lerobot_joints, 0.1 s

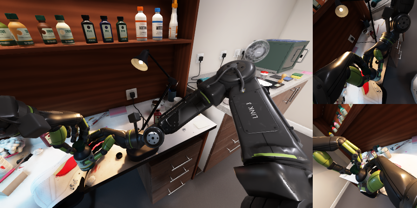R joints 118 38 -135 128 134 28 44, 406 41 203, -17 95 -28, 98 18 3, 40, tips 15 17 124, 20 71 125, 4 72 125, -13 70 121, -28 68 109. L joints 106 40 -77 119 -91 75 -139, 401 44 252, 0 0 -100, -72 69 0, 20, tips 15 -29 124, 21 -65 126, 4 -64 126, -13 -57 121, -28 -60 109. Torso joints 288. Camera 100 -43 528, 74 -41 -54, -48 -88 0
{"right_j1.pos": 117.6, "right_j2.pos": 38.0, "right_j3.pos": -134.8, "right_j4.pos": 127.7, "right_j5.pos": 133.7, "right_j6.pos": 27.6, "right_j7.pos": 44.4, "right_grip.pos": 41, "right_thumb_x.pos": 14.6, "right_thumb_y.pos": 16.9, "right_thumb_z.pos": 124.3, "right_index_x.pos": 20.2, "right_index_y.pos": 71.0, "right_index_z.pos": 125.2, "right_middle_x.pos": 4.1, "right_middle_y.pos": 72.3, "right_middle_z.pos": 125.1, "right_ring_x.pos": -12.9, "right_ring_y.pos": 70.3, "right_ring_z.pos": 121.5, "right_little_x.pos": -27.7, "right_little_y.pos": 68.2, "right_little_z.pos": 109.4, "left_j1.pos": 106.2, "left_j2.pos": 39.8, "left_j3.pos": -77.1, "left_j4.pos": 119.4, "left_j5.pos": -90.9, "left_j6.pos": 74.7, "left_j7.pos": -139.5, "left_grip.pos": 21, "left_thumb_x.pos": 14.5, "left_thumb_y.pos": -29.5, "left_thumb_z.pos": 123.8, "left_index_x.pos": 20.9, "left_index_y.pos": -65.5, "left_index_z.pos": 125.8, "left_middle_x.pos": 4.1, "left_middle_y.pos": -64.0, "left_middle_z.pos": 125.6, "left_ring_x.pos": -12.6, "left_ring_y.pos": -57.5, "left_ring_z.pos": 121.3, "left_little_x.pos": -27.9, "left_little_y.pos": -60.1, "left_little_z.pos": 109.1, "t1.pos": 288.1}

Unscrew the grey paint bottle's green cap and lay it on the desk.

{"right_j1.pos": 117.7, "right_j2.pos": 38.1, "right_j3.pos": -134.8, "right_j4.pos": 127.8, "right_j5.pos": 133.7, "right_j6.pos": 27.6, "right_j7.pos": 44.4, "right_grip.pos": 26, "right_thumb_x.pos": 16.4, "right_thumb_y.pos": 50.9, "right_thumb_z.pos": 114.3, "right_index_x.pos": 20.0, "right_index_y.pos": 53.3, "right_index_z.pos": 120.1, "right_middle_x.pos": 4.0, "right_middle_y.pos": 62.8, "right_middle_z.pos": 122.7, "right_ring_x.pos": -12.4, "right_ring_y.pos": 65.5, "right_ring_z.pos": 120.4, "right_little_x.pos": -27.7, "right_little_y.pos": 67.7, "right_little_z.pos": 109.4, "left_j1.pos": 108.4, "left_j2.pos": 38.1, "left_j3.pos": -78.7, "left_j4.pos": 121.1, "left_j5.pos": -94.6, "left_j6.pos": 78.1, "left_j7.pos": -127.5, "left_grip.pos": 5, "left_thumb_x.pos": 18.5, "left_thumb_y.pos": -57.1, "left_thumb_z.pos": 112.8, "left_index_x.pos": 19.8, "left_index_y.pos": -46.5, "left_index_z.pos": 118.8, "left_middle_x.pos": 4.5, "left_middle_y.pos": -55.1, "left_middle_z.pos": 121.5, "left_ring_x.pos": -12.6, "left_ring_y.pos": -57.4, "left_ring_z.pos": 121.3, "left_little_x.pos": -27.9, "left_little_y.pos": -60.1, "left_little_z.pos": 109.1, "t1.pos": 288.1}
